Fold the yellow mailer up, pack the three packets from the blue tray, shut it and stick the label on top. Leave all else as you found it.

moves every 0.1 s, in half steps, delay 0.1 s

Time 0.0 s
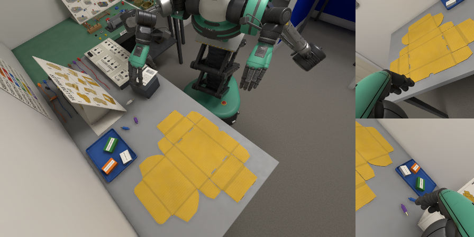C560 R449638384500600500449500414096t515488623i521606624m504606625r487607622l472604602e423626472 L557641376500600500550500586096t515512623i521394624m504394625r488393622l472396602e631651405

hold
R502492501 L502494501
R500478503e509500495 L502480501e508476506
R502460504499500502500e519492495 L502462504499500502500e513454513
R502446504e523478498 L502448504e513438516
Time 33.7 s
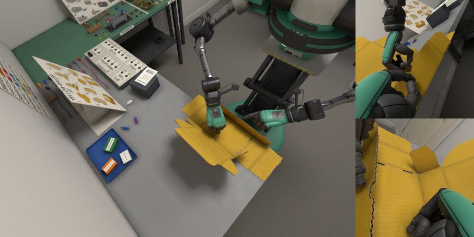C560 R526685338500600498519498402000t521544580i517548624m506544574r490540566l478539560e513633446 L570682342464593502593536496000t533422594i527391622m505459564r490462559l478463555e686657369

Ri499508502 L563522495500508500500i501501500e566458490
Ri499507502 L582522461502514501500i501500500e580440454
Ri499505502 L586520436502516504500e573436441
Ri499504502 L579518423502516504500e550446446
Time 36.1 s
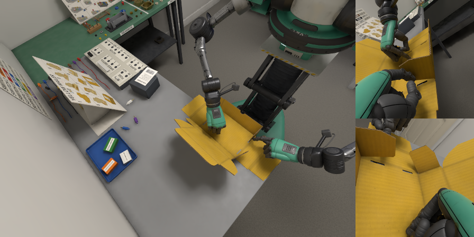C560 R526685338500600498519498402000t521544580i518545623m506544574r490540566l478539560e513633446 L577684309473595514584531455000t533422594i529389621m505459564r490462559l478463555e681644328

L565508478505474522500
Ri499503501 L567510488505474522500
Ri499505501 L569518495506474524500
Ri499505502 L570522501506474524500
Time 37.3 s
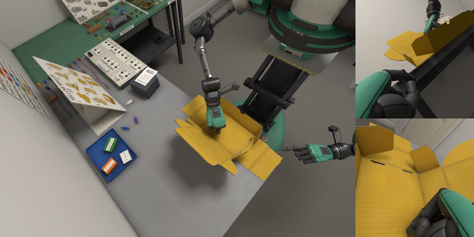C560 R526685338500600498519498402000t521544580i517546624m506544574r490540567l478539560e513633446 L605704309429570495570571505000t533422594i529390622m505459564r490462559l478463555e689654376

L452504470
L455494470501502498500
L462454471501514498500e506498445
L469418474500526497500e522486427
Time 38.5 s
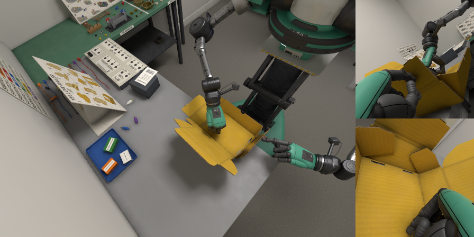C560 R526685338500600498519498402000t521544580i517547624m506544574r490540566l478539560e513633446 L571674308436571531563571469000t533422594i529390621m505459564r490462559l478463555e675653337

L487494469501518498500
R502520507 L540484429
R504490508 L568480411500500500500i500499499
R506456508 L564474420498498499500
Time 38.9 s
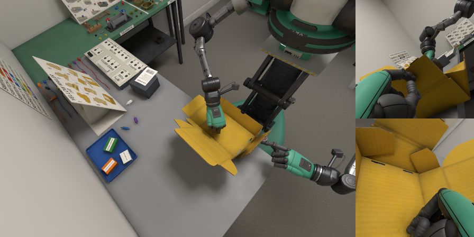C560 R526684339500600499520500402000t521544580i516553626m506544574r490540566l478539560e513632446 L575672297439571537561571464000t533422594i529389621m505459564r490462559l478463555e671650329

R503424503i500503501 L533462463495492488500e537470481
R501414508i501494498 L505448507491484477500i500501501
R495412527494498498500i501492498e480464527 L490444534489482473500
R487414544490494497500i501493498e481460552 L488442537490480474500
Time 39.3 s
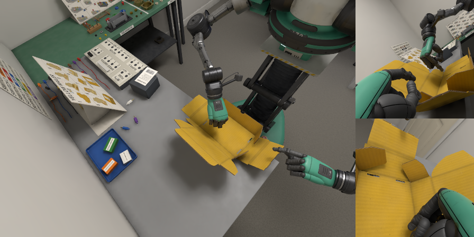C560 R526668341500600498520498402000t521544580i517552625m506544574r490540567l478539560e509627449 L579663295447580527573560466000t533422594i529390621m505459564r490462559l478463555e680644327

R474422556487494497500 L486442535490480474500
R465434564485494496500 L486442533490480474500
R454450571487492494500 L486444533490482474500
R446462575488492495500 L486442533489482475500
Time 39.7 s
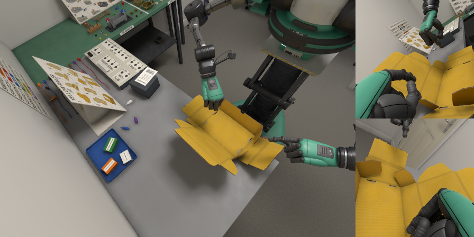C560 R519653354503599488524487404000t521544580i517548625m506544574r490540566l478539560e508618466 L576651301461591515587542473000t533422594i529390621m505459564r490462559l478463555e687634322

R439478580488494495500 L486442533490482474500
R443488572488494495500 L489448529491482477500
R463496545493496496500 L493468518496488486500
L498490506
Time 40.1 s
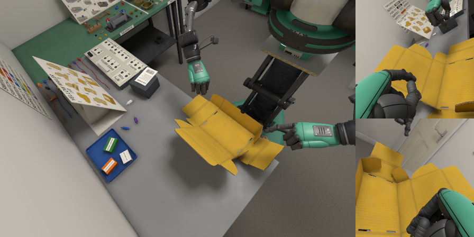C560 R509650367506598480527479406000t521544580i517548625m506544574r490540566l478539560e511611481 L574641307475597505595526481000t533422594i529390621m505459564r490462559l478463555e687624314

R498500499500500500500
hold
hold
hold
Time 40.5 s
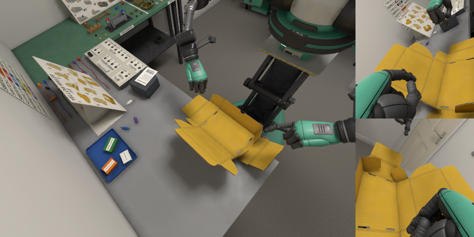C560 R508650367506598480527479406000t521544580i517548625m506544574r490540566l478539560e511610481 L574641307475597505595526482000t533422594i529390621m505459564r490462559l478463555e687624314

R500502503 L499498502
hold
hold
hold
Lt502499500i500497499m500501502
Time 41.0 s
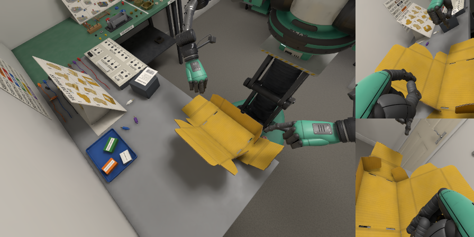C560 R508650367506598480527479406000t521544580i517548625m506544574r490540566l478539560e511610481 L574641307475597505595526482000t533422594i529390621m505459564r490462559l478463555e687624314

Lt511496500i499491496m500502518r500502508l500500501
Lt518487494i498478487m499476554r499494539l500502516
Lt520481486i498475483m499419556r495449561l492479545
Lt514479481i498477481m499388520r493403539l483433542
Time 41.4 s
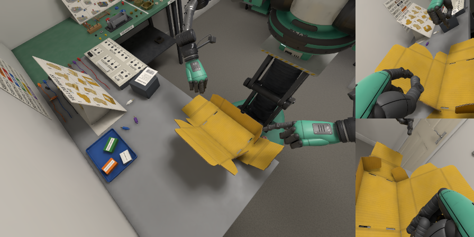C560 R508650367506598480527479406000t521544580i517548625m506544574r490540566l478539560e511610481 L574641307475597505595526482000t551411591i528371611m505440617r489458598l478464573e687624314

Lt506485482i499487487m500409487r493399501l479417516
Lt501493491i499496495m500467485r497447486l488438491
Lt501500500i498504505m500496497r500487492l497473484
Lt501509507i493525520m499523514r501510506l501494494
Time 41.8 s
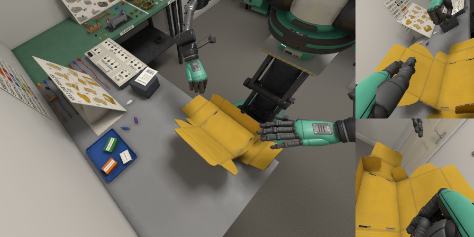C560 R508650367506598480527479406000t521544580i517548625m506544574r490540566l478539560e511610481 L574641307474597505595526482025t558397575i526359600m504356610r483365607l459383591e687624314

Lt495523513i490557529m500573509r502546514l503521511
Lt484536511i492581521m501594480r505585491l512564508
Lt471545502i497563507m502575454r506582456l516576480
Lt472537496m502533454r505549448l513555459
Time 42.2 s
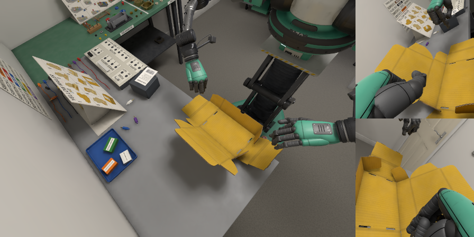C560 R508650367506598480527479406000t521544580i517548625m506544574r490540566l478539560e511610481 L574641307475597505595526482000t542430588i516436628m505449598r488448602l470441598e687624314

Lt481524494m501508477
Lt492510496i500503499l504502483
Lt495504496i500503499m500500498r500500496l501500495
Rt503502502i499507502m500500502 Li500506498m500500499
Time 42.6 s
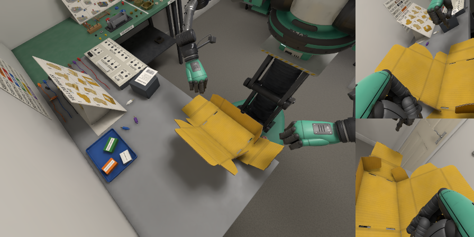C560 R508650367506598480527479406000t521544580i517548625m506544574r490540566l478539560e511610481 L574641307474597505595526482000t524454582i517447626m506457575r490460568l478461561e687624314

Rt515515507i498534504m499501517r500499508l500499502
Rt527530508i501566495m498533547r498509534l499499516 Li501504499
Rt531541501i506582475m498587541r495552553l491524541
Rt523543490i507562470m499605509r493594531l481568535
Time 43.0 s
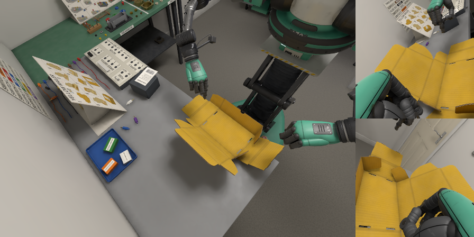C560 R508650367506598480527479406006t547570590i517610622m504573622r488549602l477539578e511610481 L574641307475597505595526482000t521455580i517452625m506456574r490460566l478461560e687624314

Rt507534484i509534474m500579481r494594498l481582509
Rt499519488i506507493m501525486r498549486l487557490
Rt496507495i504500500m500502499
Rt498497504i503493507m500472518r501489507l499503497
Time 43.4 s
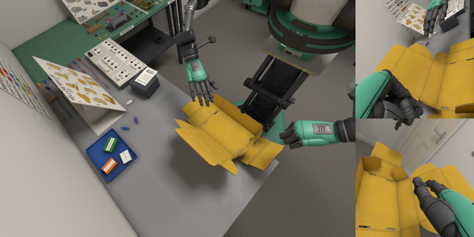C560 R508650367506598480527479406026t556603575i526640601m504646608r483636606l458617591e511610481 L574641307474597505595526482000t521455580i518452625m506456574r490460566l478461560e687624314

Rt495487513i502481515m500418510r504443514l504476513
Rt486481517i502475518m501397469r506407484l514434505
Rt481482514i502480513m501424442r506417447l519422472
Rt483487507i501489506m501471448r503457441l514446453
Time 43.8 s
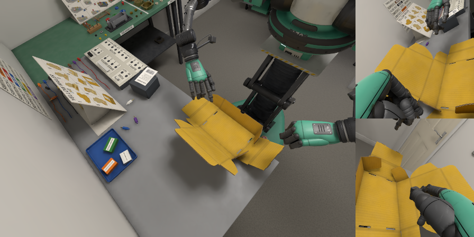C560 R508650367506598480527479406000t542586592i529617618m505542589r489544596l470554597e511610481 L574641307475597505595526482000t521455580i518452625m506456574r490460566l478461560e687624314

Rt490496500i500493503r501493464l507482461
Rt497497500m500500493l503500483
Rt500497500m500501496r500501496
Rl501501497
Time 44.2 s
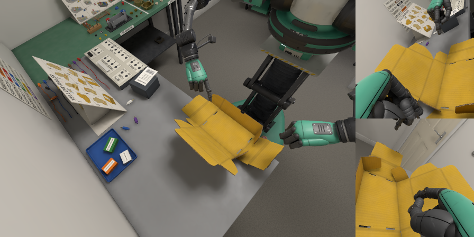C560 R508650367506598480527479406000t533580594i529610621m505540565r490537560l478537556e511610481 L574641307475597505595526482000t521455580i518452625m506456574r490460566l478461560e687624314

Re505524497
Rt499499501e511542493
R502500501e515552492
Re517554488
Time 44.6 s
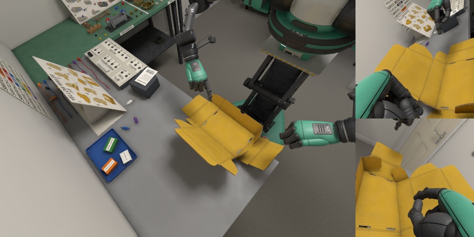C560 R508650367506598480527479406000t533578594i529610621m505541564r490538558l478537555e513617481 L574641307475597505595526482000t521455580i518452625m506456574r490460566l478461560e687624314

Re521558484
Re525562479
Re527564473
R500500500e531568469
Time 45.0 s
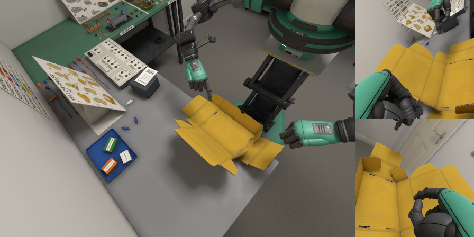C560 R509650367506598480527479406000t532578595i529610621m505541564r490538558l478537555e518630477 L574641307474597505595526482000t521455580i518452625m506456574r490460566l478461560e687624314

R496500502e533566463 L497500503
R469518506497496500500e534558466 L466502516498500496500e458522488
R435540509493492496500e522534474 L426506532496502489500e407538475
R415556512489490494500e507516479 L405522546496504486500
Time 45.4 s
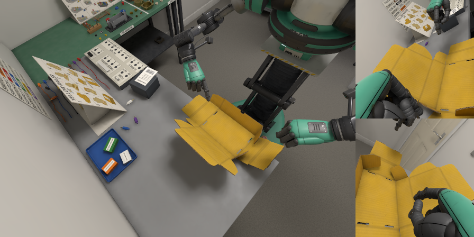C560 R505652368507597478529477407000t532578595i529610621m505541564r490538558l478537555e523640471 L570642309476597505595524481000t521455580i518452624m506457574r490460566l478461560e684626314

R409560510488490495500 L407546550496504486500
R411562507488488495500 L421570549496504486500
R417560504488488498500 L430580543496504486500
R419562498488490498500 L438590537496502486500
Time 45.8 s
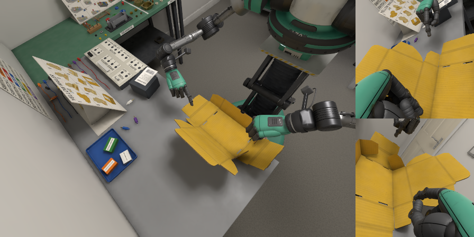C560 R484667370514594470536467413000t532578595i529610621m505541564r490538558l478537555e523643463 L550655319488599503597512477000t521455580i518452624m506457574r490460566l478461560e658636311

R421568492490490497500 L442596532496502486500
R434570479490490497500 L450598523497502487500
R453570466490492497500 L458596517496504489500
R476554467493494499500 L471584510496502492500
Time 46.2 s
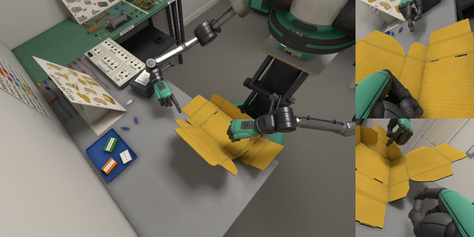C560 R471681365519591463541459419000t532578595i529610621m505541564r490538558l478537555e518639445 L540674325498600501597502475000t521455580i518452624m506457574r490460566l478461560e645642316

R491526482 L488564505
L499550502
L503544500
R509506495500500500500 L503536500
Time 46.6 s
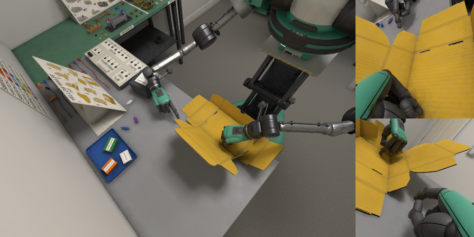C560 R470684363519591463542458420000t532578595i529610621m505541564r490538558l478537555e517637440 L537685325499600500597501475000t521455580i518454624m506457574r490460566l478461560e643644319

R527518480 Li499497501
R540528471
R545532470 Li499495502
R547520487 Li499493502
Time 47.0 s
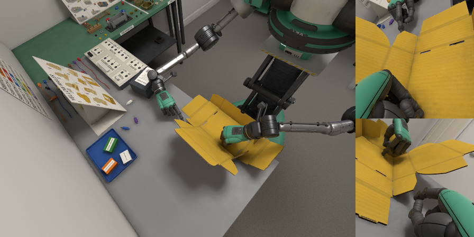C560 R477689359520591463542458420000t532578595i529610621m505541564r490538558l478537555e520641441 L537685326498600500597502475000t521456580i518457623m506457574r490460566l478461560e643645319

R551498514503500503500
R554478532506504502500
R558472533509512502500 Li498490503
R560472521509518502500
